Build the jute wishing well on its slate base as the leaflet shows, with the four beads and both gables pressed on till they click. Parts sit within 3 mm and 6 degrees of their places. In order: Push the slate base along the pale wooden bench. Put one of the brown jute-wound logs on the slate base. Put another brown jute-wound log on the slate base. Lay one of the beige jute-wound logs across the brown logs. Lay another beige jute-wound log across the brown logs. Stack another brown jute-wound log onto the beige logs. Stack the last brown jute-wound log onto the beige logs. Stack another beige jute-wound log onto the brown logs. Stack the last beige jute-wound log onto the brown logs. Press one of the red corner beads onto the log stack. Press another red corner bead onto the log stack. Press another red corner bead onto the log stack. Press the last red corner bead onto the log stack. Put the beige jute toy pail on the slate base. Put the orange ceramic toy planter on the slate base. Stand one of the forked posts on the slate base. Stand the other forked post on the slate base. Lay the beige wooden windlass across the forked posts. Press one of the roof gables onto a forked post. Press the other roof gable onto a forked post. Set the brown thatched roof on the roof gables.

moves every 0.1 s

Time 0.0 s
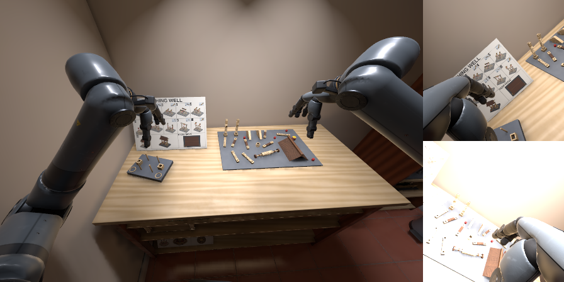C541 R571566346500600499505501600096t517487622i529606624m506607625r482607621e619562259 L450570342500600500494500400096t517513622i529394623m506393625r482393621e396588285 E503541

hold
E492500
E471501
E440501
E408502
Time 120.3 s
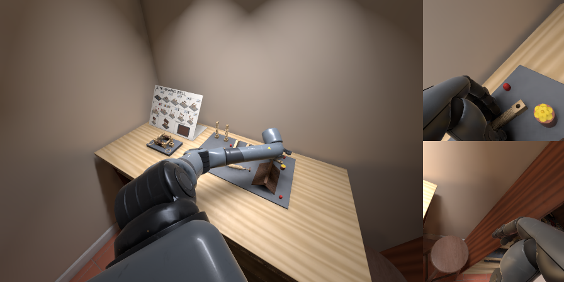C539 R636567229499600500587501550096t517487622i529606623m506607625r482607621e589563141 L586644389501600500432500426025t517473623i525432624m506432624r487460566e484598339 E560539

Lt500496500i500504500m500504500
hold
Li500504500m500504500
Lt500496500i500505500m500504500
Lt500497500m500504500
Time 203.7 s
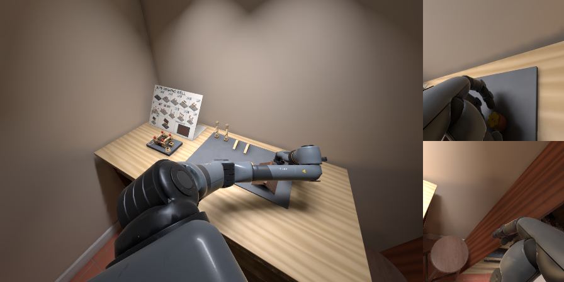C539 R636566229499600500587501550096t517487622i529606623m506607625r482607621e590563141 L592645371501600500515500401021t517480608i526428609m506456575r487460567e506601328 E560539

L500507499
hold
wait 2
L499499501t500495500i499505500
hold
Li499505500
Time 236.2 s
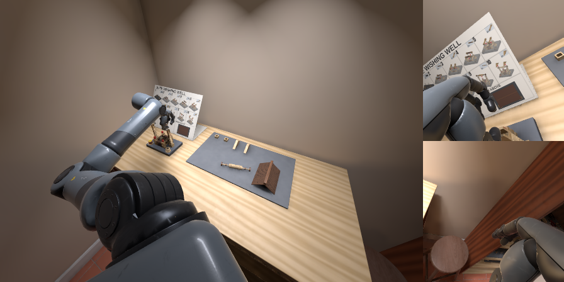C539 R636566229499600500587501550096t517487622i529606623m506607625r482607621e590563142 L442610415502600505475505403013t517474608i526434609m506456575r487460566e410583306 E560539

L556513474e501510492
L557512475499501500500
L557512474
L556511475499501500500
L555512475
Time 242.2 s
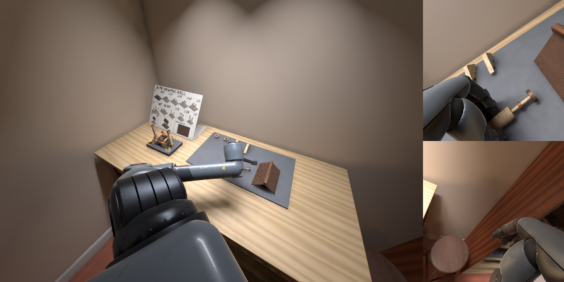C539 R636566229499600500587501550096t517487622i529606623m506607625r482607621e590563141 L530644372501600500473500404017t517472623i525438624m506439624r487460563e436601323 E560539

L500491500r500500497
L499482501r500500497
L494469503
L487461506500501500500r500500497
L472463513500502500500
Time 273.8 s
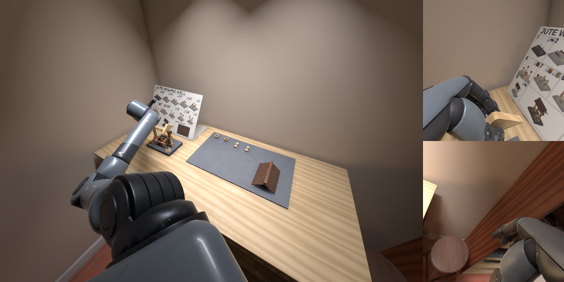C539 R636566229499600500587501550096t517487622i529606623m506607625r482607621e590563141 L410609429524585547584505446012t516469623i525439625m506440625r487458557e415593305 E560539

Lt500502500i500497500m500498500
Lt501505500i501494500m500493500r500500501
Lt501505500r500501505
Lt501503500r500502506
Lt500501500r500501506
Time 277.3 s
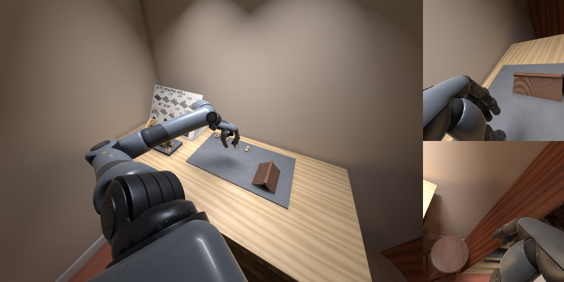C539 R636566229499600500587501550096t517487622i529606623m506607625r482607621e590563142 L524612377511599489405508470024t517474623i525433625m506433625r487459566e420578324 E560539

L552511476505528501500
L552510476505528501500
L552510476505528501500
L551510477505528502500
L550510477505528502500
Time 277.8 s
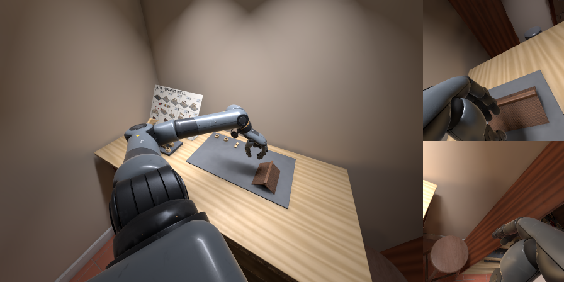C539 R636566229499600500587501550096t517487622i529606623m506607625r482607621e590563142 L551617364502600495403504523024t517474623i525433625m506433625r487459566e441574341 E560539

L548510478505526501500
L542510480504523500500
L529513486503516500500
L515515493502508500500
L504510498501503500500
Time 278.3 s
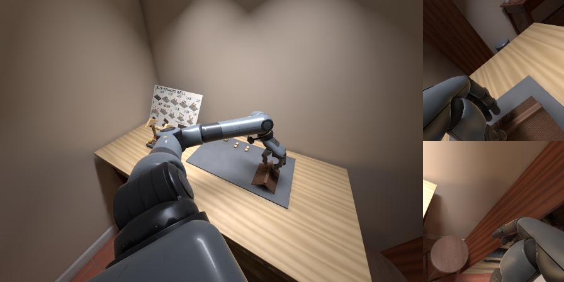C539 R636566229499600500587501550096t517487622i529606623m506607625r482607621e589563142 L566624357500600500414500551024t517474623i525433625m506433625r487459566e461581347 E560539

R499499501
hold
R500500500
R500500499 L501500499
R500500499
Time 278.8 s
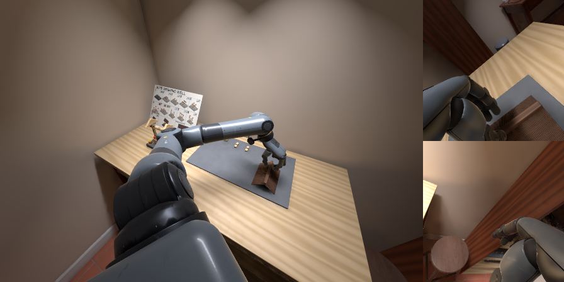C539 R636566229499600500587501550096t517487622i529606623m506607625r482607621e590563142 L566625356500600500414500551024t517474623i525433625m506433625r487459566e462581346 E560539

L501504499
L501511499
L501517498
L501520498499500500500
L501518499
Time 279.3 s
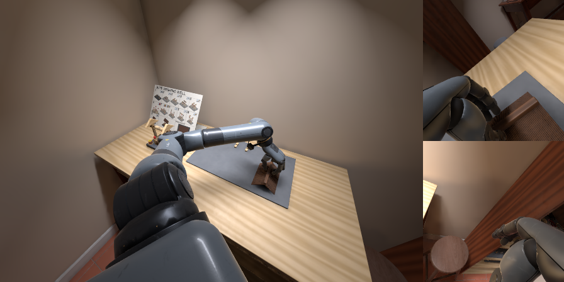C539 R636566229499600500587501550096t517487622i529606623m506607625r482607621e590563142 L567631356500600500414500551024t517474623i525433625m506433625r487459566e462584345 E560539

L500514500
L500510500
hold
hold
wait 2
Lt500497500i500502500m500504499
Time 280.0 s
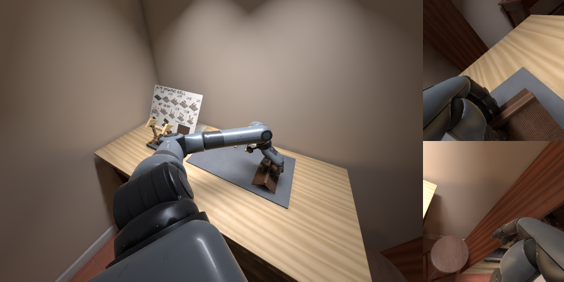C539 R636566229499600500587501550096t517487622i529606623m506607625r482607621e590563142 L567635356500600499414501551024t517474623i525433625m506433625r487459566e463586345 E560539

Lt500495500i500505500m500506499
Lm500506500
Lt500496500i500505500m500505500
Lt500496500i500505500m500504500
Lt500496500i500505500m500505500
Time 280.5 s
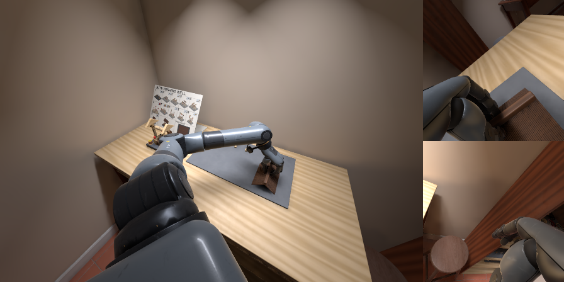C539 R636566229499600500587501550096t517487622i529606623m506607625r482607621e590563142 L567635356500600499414501551012t517468624i525439625m506440625r487459566e463586345 E560539

Lt500501500i500505500m500501500
Lt500501500i500505500m500500499
Lt501493498i500503499m500504498
Lt502479493i499507496m500509496r500500498
Lt504469487i499512494m500514494r500500497
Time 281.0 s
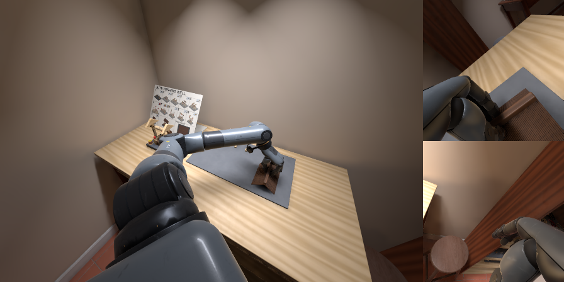C539 R636566229499600500587501550096t517487622i529606623m506607625r482607621e590563142 L567635356500600499414501551008t517467624i524443625m506442624r487459566e463586345 E560539

Lt504467486i499515494m500515493
Lr500500497
L499500500t504469486m500516492r500500497
R500500500 L499494500
L499486500500499500500i499515493r500500497
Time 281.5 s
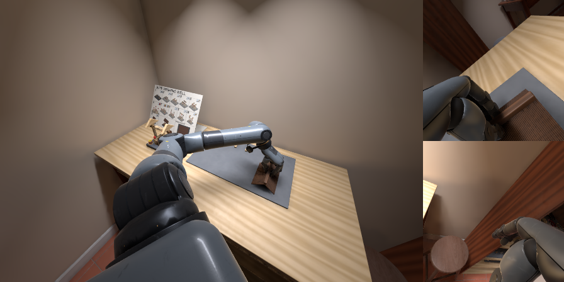C539 R636566229499600500587501550096t517487622i529606623m506607625r482607621e590563142 L567634356501600499414501551006t516465623i524443625m506443624r487459561e462585345 E560539

L494476502500498500500
L487470505500496500500
L475472511500492500500r500499498
L463478516500489500500
R499499501 L457483519500487501500
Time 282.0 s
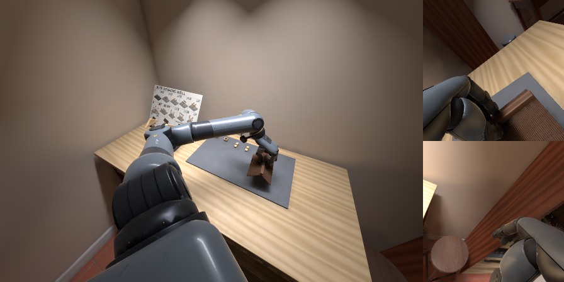C539 R636566229499600500587501550096t517487622i529606623m506607625r482607621e589563142 L559622359501600500410501543006t516465623i524443624m506443624r487459558e450576345 E560539

L456485519499487501500r500499498
R500500499 L458486518499487500500
L458485518500486500500
L457485519500486501500
L456485520500487501500
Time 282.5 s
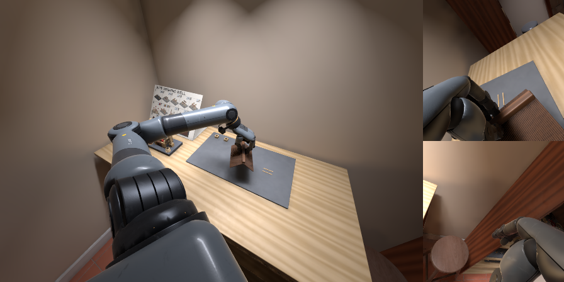C539 R636566229499600500587501550096t517487622i529606623m506607625r482607621e590563141 L536614370501600500402501519006t516465623i524443624m506443624r486458556e431570336 E560539

L456485520500486501500
L457485520500486501500
L457485520499486501500e481506480
R500500501 L456486520499486500500e483503481
L455486520500486500500
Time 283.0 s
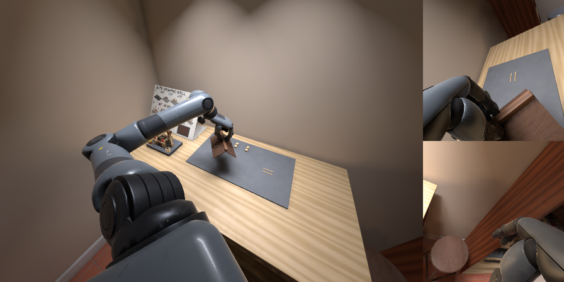C539 R636567229499600500587501550096t517487622i529606623m506607625r482607621e590563142 L510605382502600499400501490006t516465623i524443624m506443624r486458556e419573325 E560539

L455486520500486501500
L456485520500486501500
R500500499 L457485520500486501500
L458485520500487501500
L457485520500486500500t505471487
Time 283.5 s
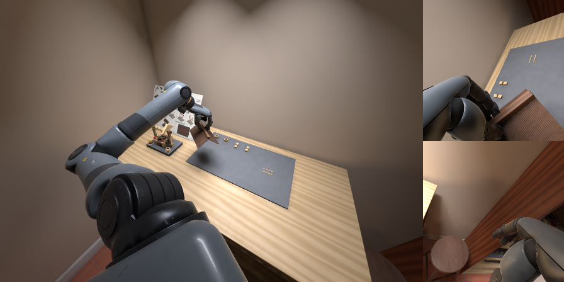C539 R636567229499600500587501550096t517487622i529606623m506607625r482607621e590564141 L487597393501600500406501465006t516465623i524443624m506443624r486458556e413575317 E560539

L457485519500486500500e493496492
L457486519500486501500
L458485519500487501500
L457485519500487500500
L457484520500486500500
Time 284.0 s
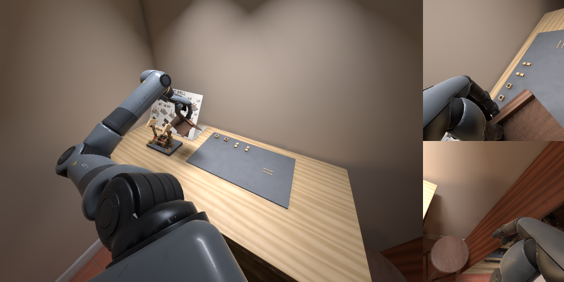C539 R636566229499600500587501550096t517487622i529606623m506607625r482607621e590563141 L465589403501600500417501444006t517465623i524443624m506443624r486458556e411573315 E560539

L457485520500486501500
L457485519500486501500e498488502
L457485519500486500500e499488503
L457487520501486500500e501490505
L457493520501486501500e502491506
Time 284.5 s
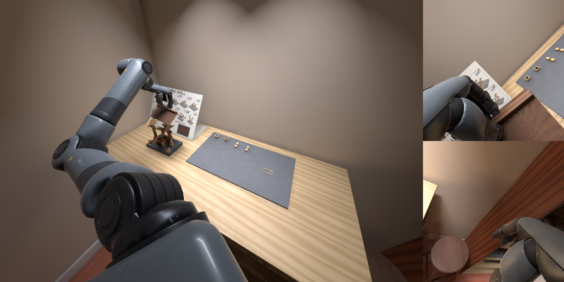C539 R636566229499600500587501550096t517487622i529606623m506607625r482607621e590563142 L440581415502600500437501423006t517465623i524443624m506443624r486458556e411568317 E560539

L460507518500488501500e501493503
L465521515500489501500
L477531510500492501500
L489533505
L496528502501499500500
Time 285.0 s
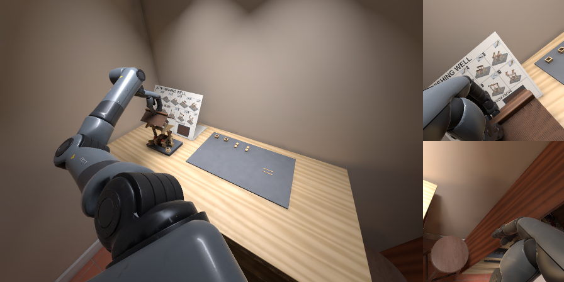C539 R636566229499600500587501550096t517487622i529606623m506607625r482607621e590563141 L425592422501600500450500413006t517465623i524443624m506443624r486458556e411569317 E560539

L499520500
L500510499
hold
L501500500m500516491
hold
hold
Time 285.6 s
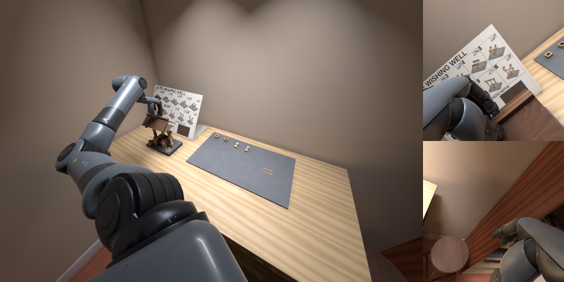C539 R636566229499600500587501550096t517487622i529606623m506607625r482607621e590563141 L424597422501600500450501413006t517465623i524443624m506443624r486458556e411571316 E560539

hold
L500501499504501500500
L500502498507503499500
L499504498505502499500
R500500500 L498505499
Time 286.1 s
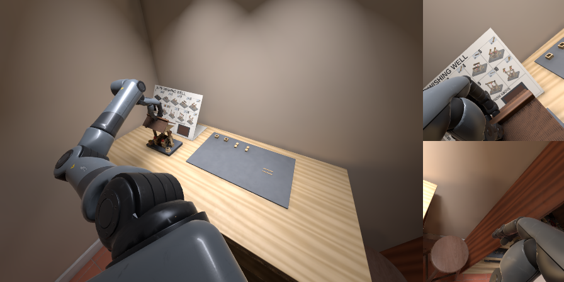C539 R636566229499600500587501550096t517487622i529606623m506607625r482607621e590563142 L424599422502600507448507415006t517465623i524443624m506443624r486458556e410574313 E560539

R501500500 L500506500
L501507501
L501506500
L500505499
L499503499
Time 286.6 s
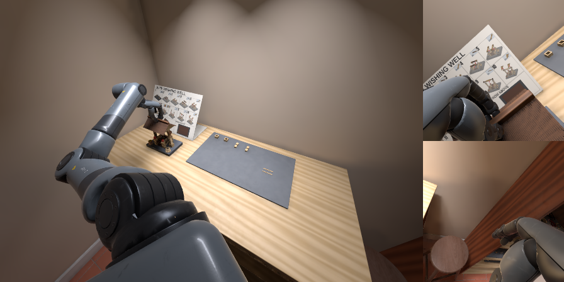C539 R636566229499600500587501550096t517487622i529606623m506607625r482607621e590563142 L424602422502600507448507415006t517465623i524443624m506443624r486458556e411576313 E560539

hold
L500500500
hold
Lt503478491i499512495m500513493
Lt501492498i500504499m500504498
Lt500501500i500499500m500499500
Lt500501500
Lt500501500i500498500m500498500
Lt500502500i500498500m500498500
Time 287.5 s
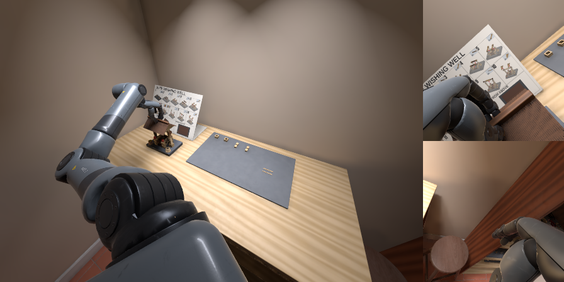C539 R636566229499600500587501550096t517487622i529606623m506607625r482607621e590563142 L424602422502600507448507415010t517468624i525441625m506441624r486458556e411576313 E560539

Lt500505500i501494500m500494500r500501502
Lt500506500i501493500m500493500r500501505
Lt500504500r500501505
Lr500501506
Lr500501505
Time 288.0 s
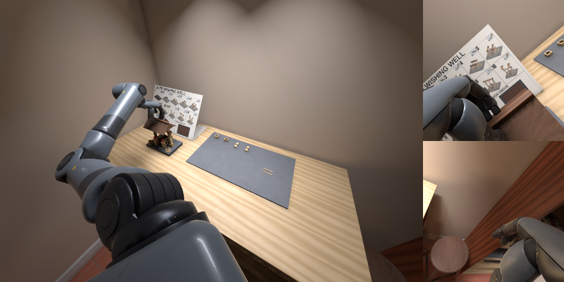C539 R636566229499600500587501550096t517487622i529606623m506607625r482607621e590563142 L424602422502600507448507415023t517473623i525433625m506434624r487459562e411576313 E560539

Lr500501505
hold
hold
L500493500
L500485500
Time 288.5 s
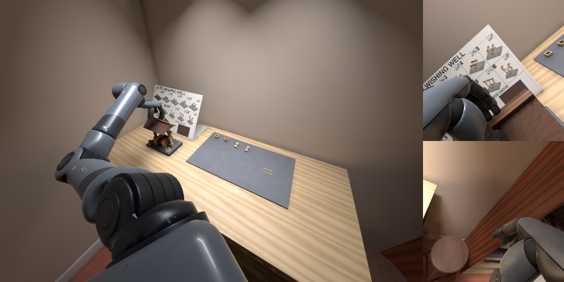C539 R636566229499600500587501550096t517487622i529606623m506607625r482607621e590563141 L424601422502600507448507415024t517473624i525433625m506433624r487460567e411576313 E560539

L497478500
L491472500
L476467499
L462465499
R499500501 L455467499
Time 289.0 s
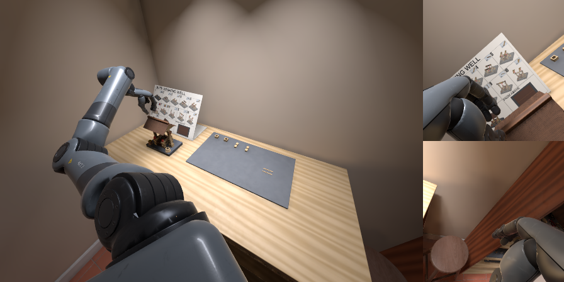C539 R636567229499600500587501550096t517487622i529606623m506607625r482607621e590563142 L414585422502600507448507415024t517473624i525433625m506433624r487460567e411568316 E560539

L458473498e507481515
L470488499
R500500499 L484501500
L494504500
L498502500
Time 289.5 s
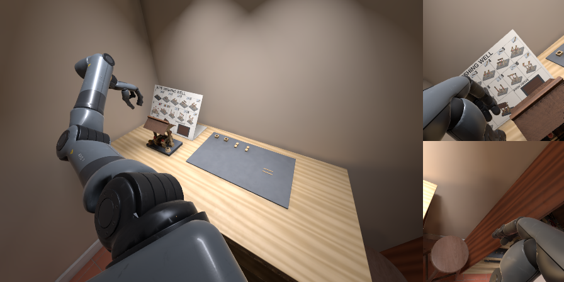C539 R636566229499600500587501550096t517487622i529606623m506607625r482607621e590563141 L400579421502600507448507415024t517473624i525433625m506433624r487460567e413562321 E560539

hold
hold
hold
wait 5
R500500501
hold
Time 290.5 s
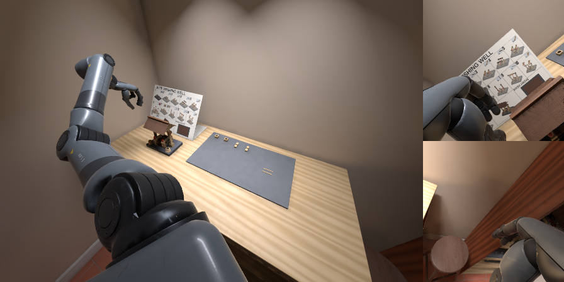C539 R636566229499600500587501550096t517487622i529606623m506607625r482607621e590563142 L400580422502600507448507415024t517473624i525433625m506433624r487460567e413563321 E560539

L499500500
hold
hold
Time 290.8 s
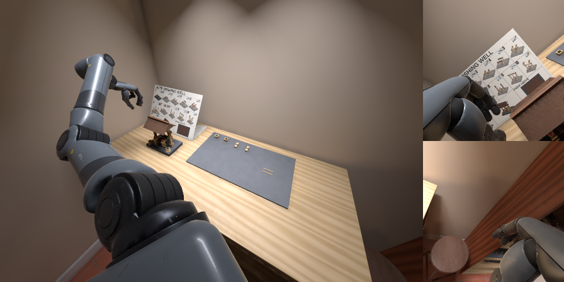C539 R636566229499600500587501550096t517487622i529606623m506607625r482607621e590563142 L400580422502600507448507415024t517473624i525433625m506433624r487460567e413562321 E560539

R500500499 L501499500
hold
L501500499
hold
L500500500
done
